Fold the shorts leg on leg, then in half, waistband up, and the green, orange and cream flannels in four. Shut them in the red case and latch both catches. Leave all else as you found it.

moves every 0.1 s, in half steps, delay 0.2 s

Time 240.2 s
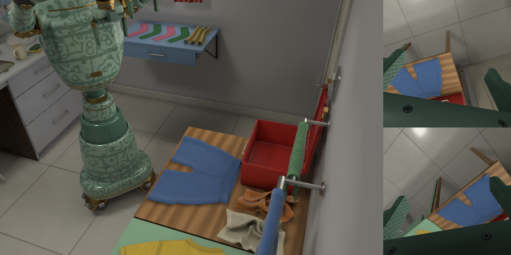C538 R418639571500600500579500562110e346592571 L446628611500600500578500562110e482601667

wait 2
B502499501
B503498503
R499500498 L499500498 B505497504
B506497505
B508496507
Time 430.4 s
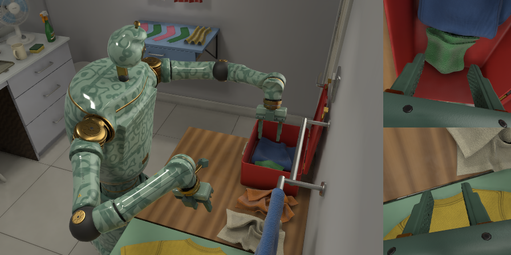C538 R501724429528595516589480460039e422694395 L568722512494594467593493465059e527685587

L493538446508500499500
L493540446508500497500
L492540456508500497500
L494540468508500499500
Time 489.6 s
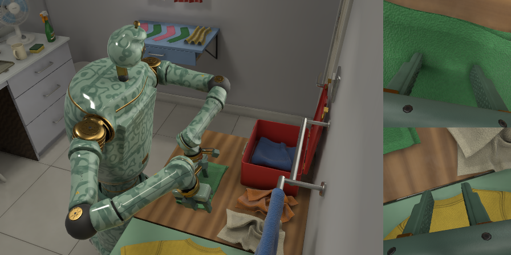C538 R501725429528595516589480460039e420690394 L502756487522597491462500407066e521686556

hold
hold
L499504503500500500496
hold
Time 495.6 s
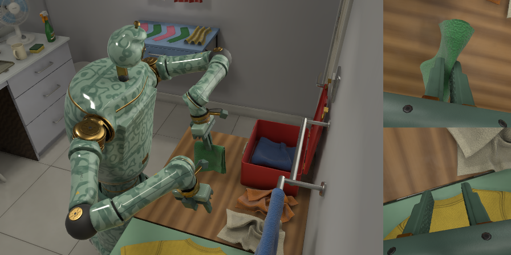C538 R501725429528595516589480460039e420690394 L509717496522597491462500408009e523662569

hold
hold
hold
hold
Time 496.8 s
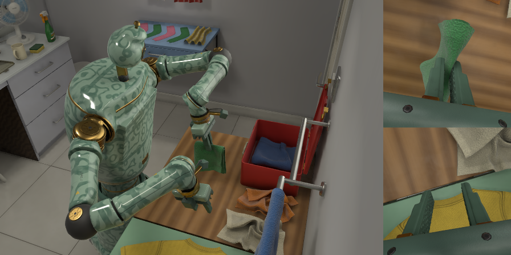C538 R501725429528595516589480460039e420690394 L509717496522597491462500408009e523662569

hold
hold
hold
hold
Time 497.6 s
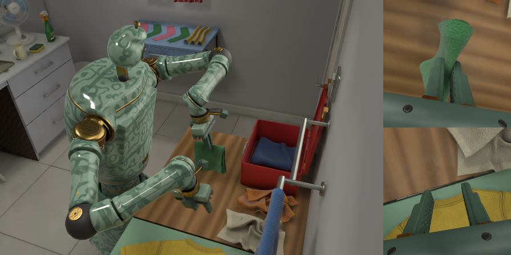C538 R501725429528595516589480460039e420690394 L509717496522597491462500408009e523662569

hold
L506492506
L516482516
L526472529
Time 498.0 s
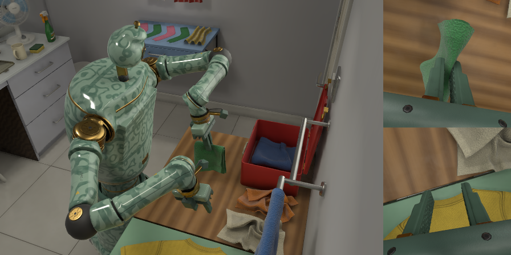C538 R501725429528595516589480460039e420690394 L509717496522597491462500408009e523662569

L537464541
L545456548
L552452555
L557454559499498498500
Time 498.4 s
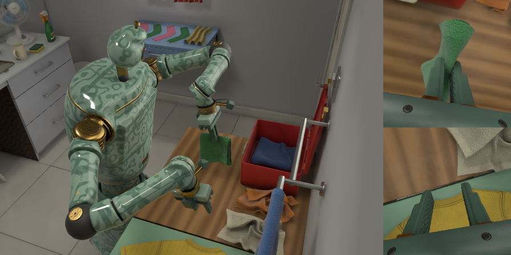C538 R501725429528595516589480460039e420690394 L516711503522597491462500408009e523659577

L561458562
L560466560
L561476558
L561486556502500499500
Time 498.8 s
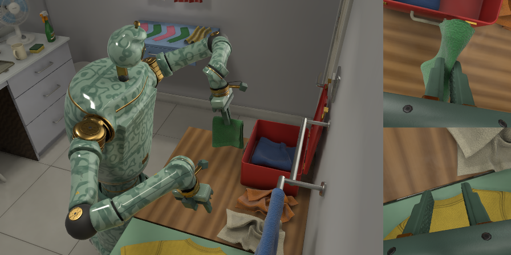C538 R501725429528595516589480460039e420690394 L529701516523597490462499407009e522655592

L561490558
L566492560
L569496563
L572496565
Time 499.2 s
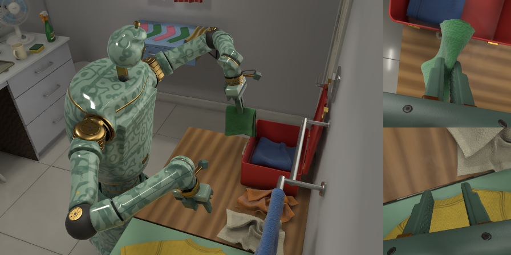C538 R501725429528595516589480460039e420690394 L543698529522597490462500408009e520655604

L574496564
L574496560
L571496555
L566496546
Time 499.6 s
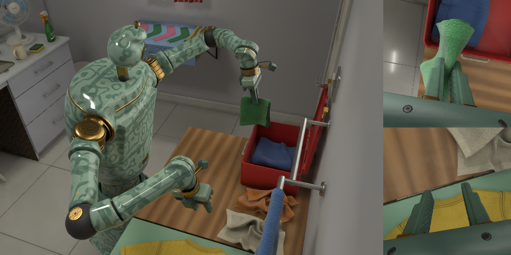C538 R501725429528595516589480460039e420690394 L560697543522597490462499408009e518657613

L563500538
L563510532506500498500
L561520524508500497500
L559532519509498495500
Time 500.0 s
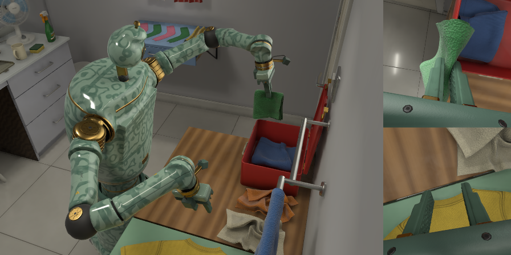C538 R501725429528595516589480460039e420690394 L575697553522597491462500408009e518658614

L556542515509500495500
L544548511509500495500
L528546503511500494500
L510542492513500494500
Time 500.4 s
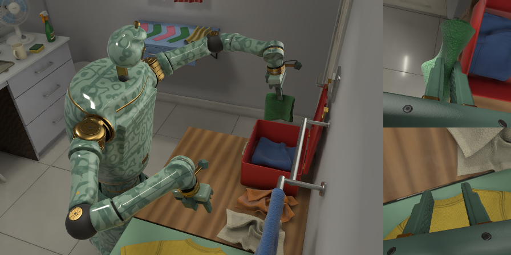C538 R501725429528595516589480460039e420690394 L588705557524597497462506408009e521661608

L494538481515500493500
L486532471516500492500
L484528465516500492500
L486520465515500493500
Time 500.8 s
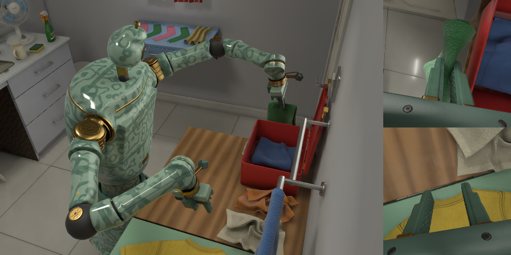C538 R501725429528595516589480460039e420690394 L590715555529596507463517409009e523664603

L486512465513502496500
L485506467513502496500
L485506467511500496500
L485506467511500494500
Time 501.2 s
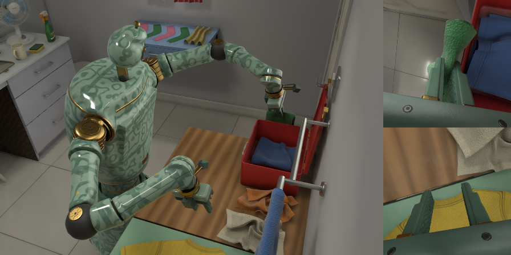C538 R501725429528595516589480460039e420690394 L587719547533593517463529412009e525665596

L485508467511500494500
L484512465511500496500
L486518463511500496500
L486524465513500494500
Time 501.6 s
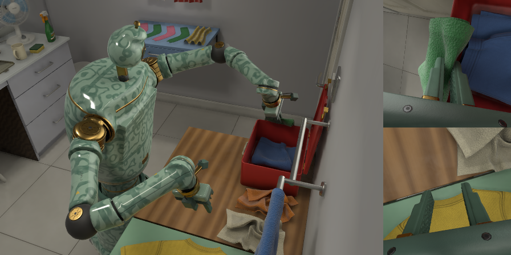C538 R501725429528595516589480460039e420690394 L584721539536590525465538414009e525664588

L485524467513500496500
L487518475511500496500
L492512484509500495500
L495506491
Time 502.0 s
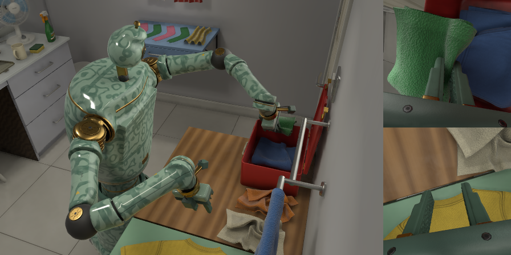C538 R501725429528595516589480460039e420690394 L581726532539586533466547418009e525666577

hold
hold
hold
hold
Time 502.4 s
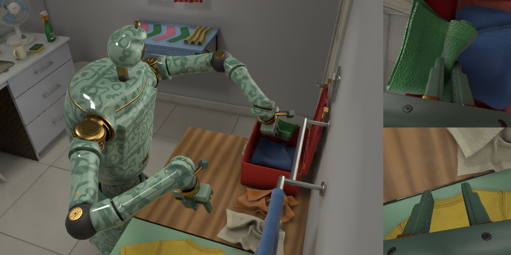C538 R501725429528595516589480460039e420690394 L580727530540584536467550420009e525667573

hold
hold
hold
hold
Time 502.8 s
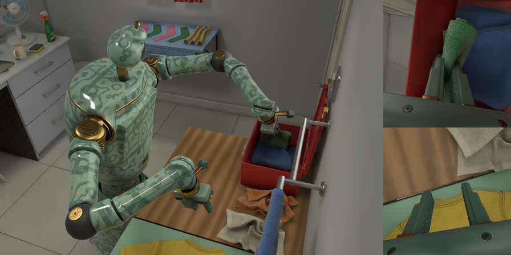C538 R501725429528595516589480460039e420690394 L580727530540584536467549420009e525667573

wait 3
L496500495
L494502489502500499500
L491506480
L489508472502500499500
L488510470
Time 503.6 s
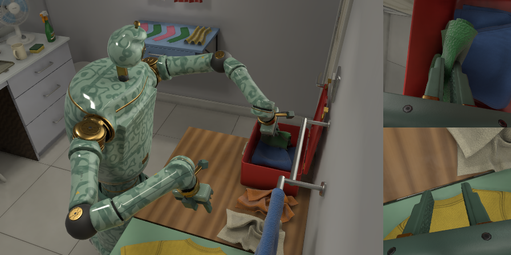C538 R501725429528595516589480460039e420690394 L580728529540584536467550420009e525667572

L488510470504502499500
L487512475
L488514477
L491516478501500497500
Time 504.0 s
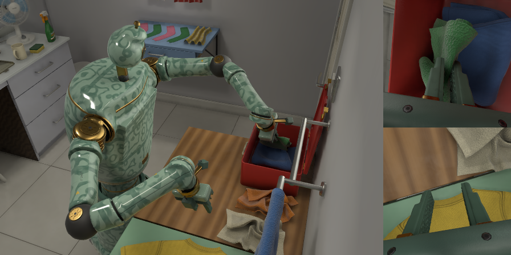C538 R501725429528595516589480460039e420690394 L577730522540584537467551421009e523669565

L491516478
L491518478502500499500
L491520480
L491520480
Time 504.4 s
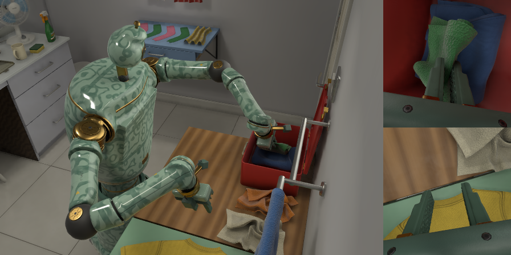C538 R501725429528595516589480460039e420690394 L575734517541583538468552421009e522672560

L491520480
L490520482
L491520484
L494516487
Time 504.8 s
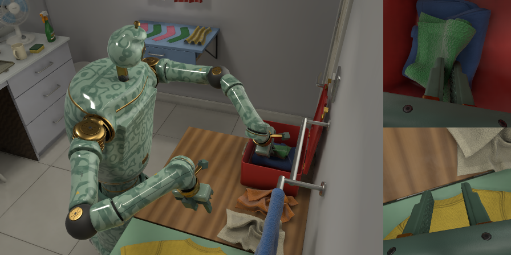C538 R501725429528595516589480460039e420690394 L573739512541583538468553421009e521676554

L497510491
L496504495
hold
hold
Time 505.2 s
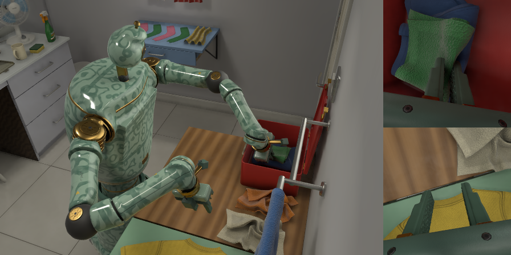C538 R501725429528595516589480460039e420690394 L572743509541583538467553421009e519678551

hold
L500502500498500501504
L499504498496500501509
L497506497494500502500
L496506495492500503510
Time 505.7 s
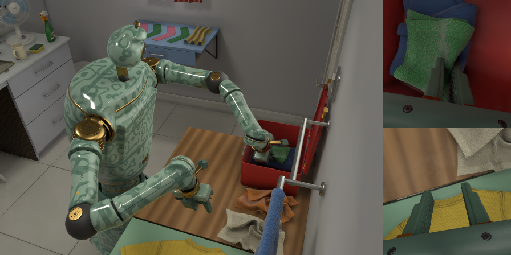C538 R501725429528595516589480460039e420690394 L572743509541583538467552421009e519679551

L496504495489500504505
L496500493485500505504
L496500493485500507500
L495500491485500507509
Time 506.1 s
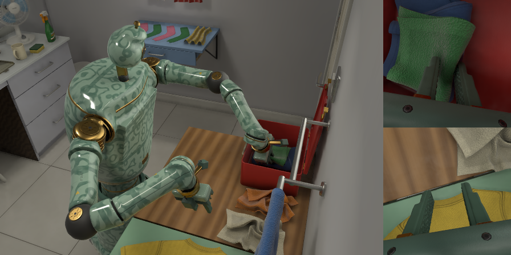C538 R501725429528595516589480460039e420690394 L571745508539586533466546418021e520679553

L496500489485500505500
L494500489487500504508
L494500489487500504500
L494500489487500504509
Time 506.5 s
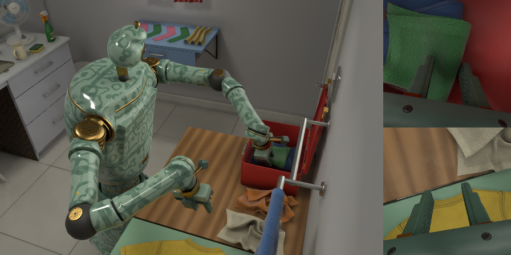C538 R501725429528595516589480460039e420690394 L571745505535591523465535413035e522680558

L495500491485500507500
L496498495485500507500
L498490494489500504500
L499482496492500503504
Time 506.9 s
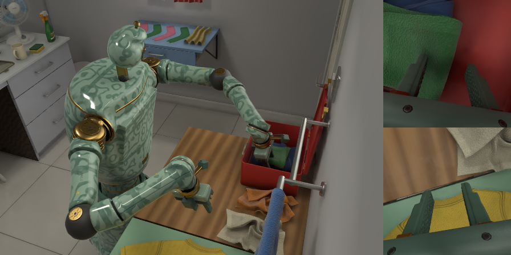C538 R501725429528595516589480460039e420690394 L570745503531594513463524410052e523681561

L497472497494500502500
L497466497494500502500
L499460498494500502500
L499456498494500502500
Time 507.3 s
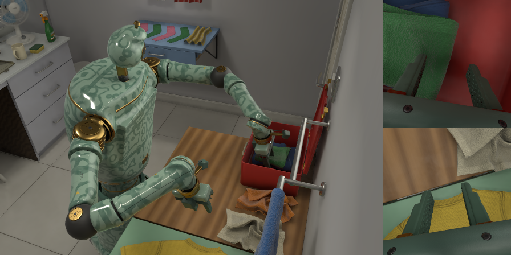C538 R501725429528595516589480460039e420690394 L569741502529596506463517409056e524680564

L494452500494500502500
L488448502494500502503
L484442503493498504500
L480438504493500504500
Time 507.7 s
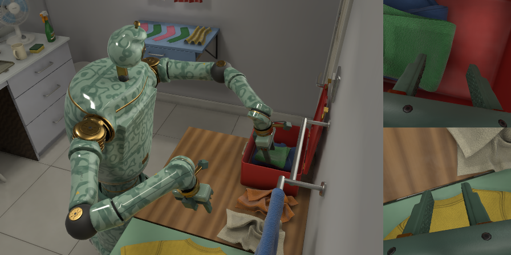C538 R501725429528595516589480460039e420690394 L569732502527596502462513408056e525675567

L477438508492500503500
L477444508492500503500
L483458506
L489472504497500503500
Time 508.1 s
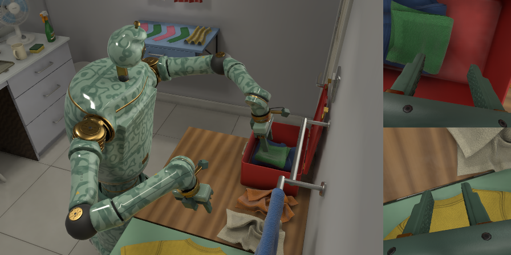C538 R501725429528595516589480460039e420690394 L565719503525597497462507408059e525668572

L494486502
hold
hold
L498498501
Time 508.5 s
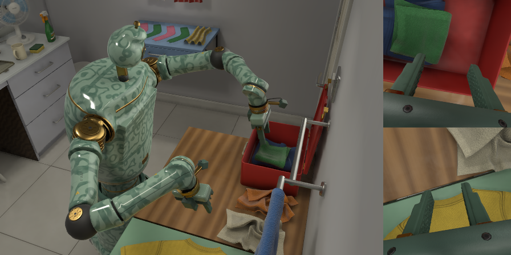C538 R501725429528595516589480460039e420690394 L562712503523597494462503408059e525664575

L499498503500502500497
R503500503500498500500 L496498506500508500500
R509500508500496500500 L492500509502516499496
R515500512498496501500 L488500515503522501500
R520500517498496501500 L483498520503524501500
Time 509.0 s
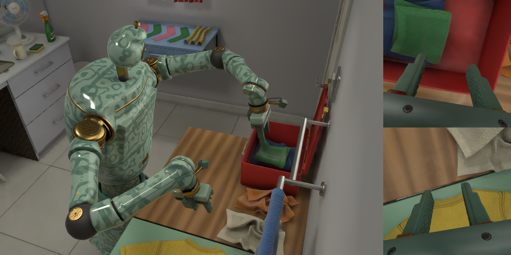C538 R501725430528595516590480460039e420691395 L562712504523597493460503409056e525664576

R526500521500494500500 L479498526503528501500
R531502524501492502500 L474498530503530503496
R534504527499492503500 L471498533505532503500
R537504528498494501497 L471498535505534503500
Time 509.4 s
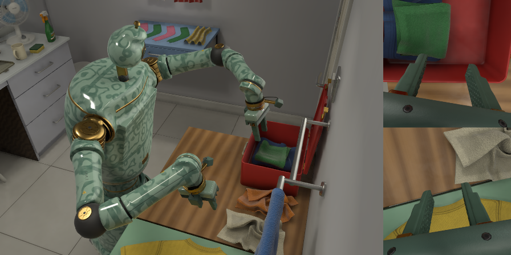C538 R506726433527595517591480464039e427691396 L558712508521597491443505418054e525664582

R535504529498494501500 L471498535503532503500
R534502527498492501500 L471500533503532503495
R532502525500492500500 L473500532503530501500
R529504524500494500500 L474498530503530501500
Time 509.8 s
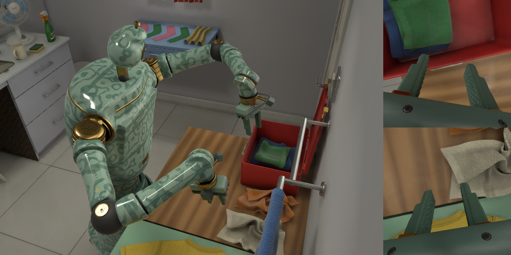C538 R514727439525595517593482469036e437692399 L552712516517598489424506435050e525663592

R526506523497494499500 L473500528503530501500
R526506521497494499500 L475504527503530501497
R526508521500494500500 L476508529501532502500
R526510523500494500497 L474512530499532503500
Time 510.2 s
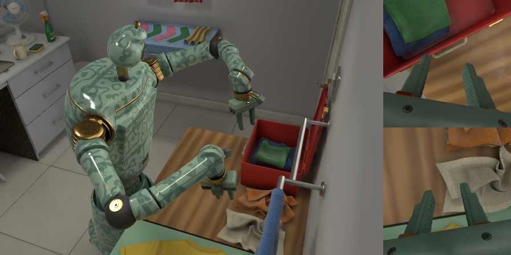C538 R521728444523596518595482475036e445692403 L546713522514598488411507455045e523663600

R527512525498494501500 L472514530499532503500
R527512525498494501500 L472516530501532502496
R526512523498494501500 L472520530501532502500
R526514523497494499500 L473522528500532500500
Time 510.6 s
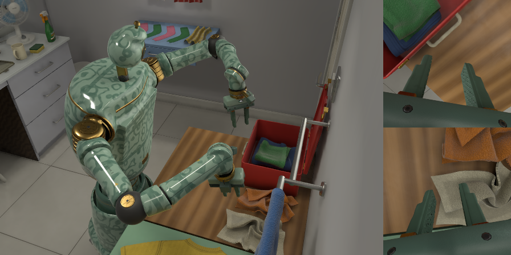C538 R527731449522596518596482479033e452693407 L541715529510598484403506478042e522665609

R525514523499494498500 L475522527500530500500
R521514520500494500500 L475520527501530502496
R521512518498494501500 L477520525499528503500
R518510517498494501497 L480518521499526503500
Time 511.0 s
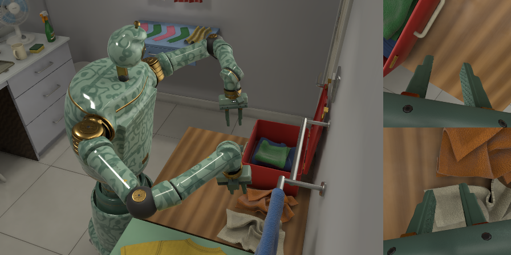C538 R533734455521596518597482484033e458693412 L535720535506598483400506503038e519668616

R516510516500494500500 L483516518501524502500
R512508511500496500500 L486512515500524500496
R507504508500496500500 L490508509500520500500
R504502507 L494506506500516500500
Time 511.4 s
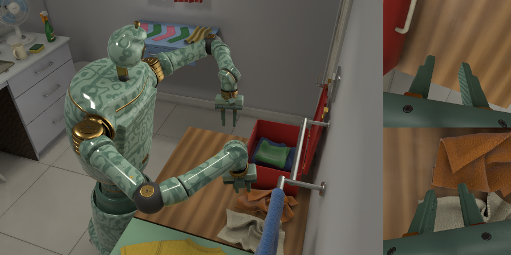C538 R538737459519596518598483489030e463694417 L531725540501598482403505523034e517670621

R503500503499498498500 L497502503500510500500
R500500500
L498498501
hold
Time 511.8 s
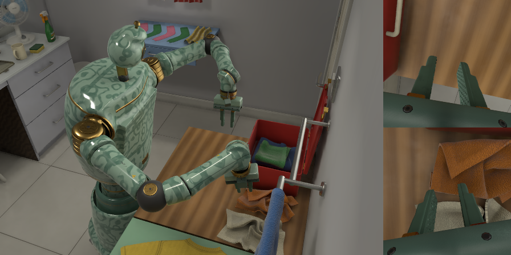C538 R539738460519596519598483491030e464694418 L530726541499598482407505535030e517671623

L498500501500498500500
R497498499 L497500499498492501500
R497498497501502502500 L497500497498486501500
R496496495 L498498494498480501500
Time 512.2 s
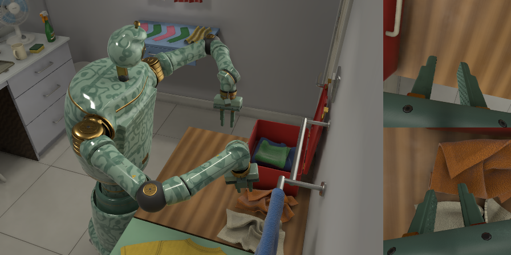C538 R539738460519596519598482491030e464694418 L530726541499598482406505534030e517671623

R496496493500502500500 L497498492496478501500
R492496490500502500500 L494500489496476501500
R490496489500504500500 L494500487496476501500
R489496487 L492500484496474499500
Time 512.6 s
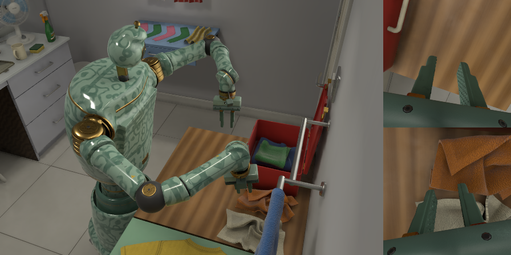C538 R538737458519597518598483490030e463694417 L529726540501598479402505519030e517672623

R489496485501502502500e489506491 L492500484496472499500
R488494483501504502500 L492500482496470501500
R489494480 L491502480494470502500
R487494479500504500500 L488502477494468502500
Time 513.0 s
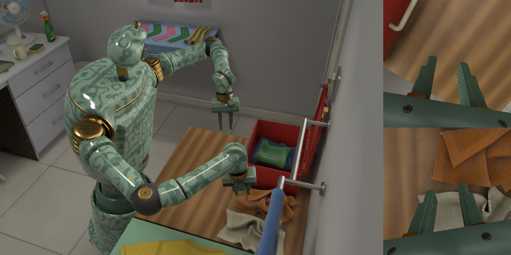C538 R536737455518597519598484487030e461694415 L528726536505597477400505498030e517673622

R485494480 L490500476494466500500
R486494477503504501500 L490500476494466500500
R487492479 L487502475496466501500
R487494479501504502500 L489502474496466501500
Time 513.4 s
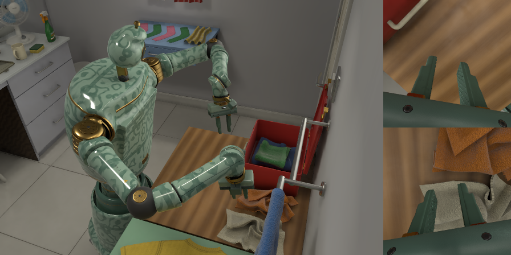C538 R533736450519597518598484485030e458694412 L526727531510596474404503473030e519674618

R487494479500504500500 L489502472494466502500
R484494478500504500500 L487502473494464502500
R484494478501504502500 L487502473494464502500
R487494479501504502500 L489502474494464500500
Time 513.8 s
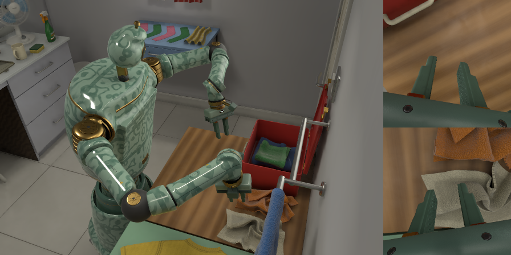C538 R531734445519596519597485481030e454693409 L524728525516595474415500448030e522675612

R487496481500504500500 L489502474494464500500
R487496481500504500500 L487502473494466502500
R488496483 L487504473494466502500
R491496484501502502500 L489504474494466502500
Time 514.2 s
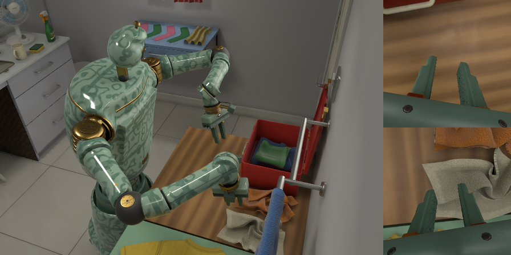C538 R528733441519597518597485478030e451693407 L521729519522594475432497427030e524677605

R491496486501504502500 L490502476496466501500
R492496488500504500500 L491502478496466501500
R492498490502504499500 L491504478494468500497
R493500492 L492504477489470499500
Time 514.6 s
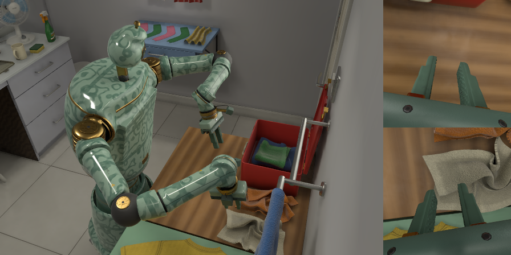C538 R526733437518597518596486476030e448692405 L519729513527594479454493412030e526678595

R496500493501502502500 L494504477483472499500
R496498493501504502500 L498504475481474500500
R494498494 L501508472481474500500
R493500492500502500500 L505508469480472498500e500516481
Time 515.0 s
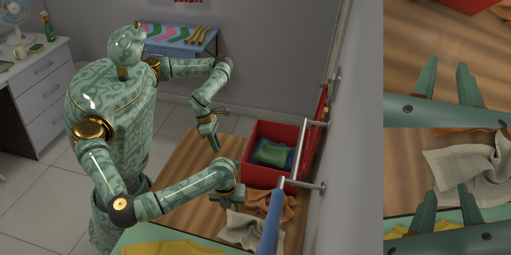C538 R525733435518597519596487474030e446692404 L518731508532592476475484405027e527681589

R496500493500504500500 L508508468479472499500e499506479
R496498493501504502500 L510510465479470499500e501498477
R494500494 L512512465479470501500e499490471
R493500492500502500500 L515510463479470501500e498486469
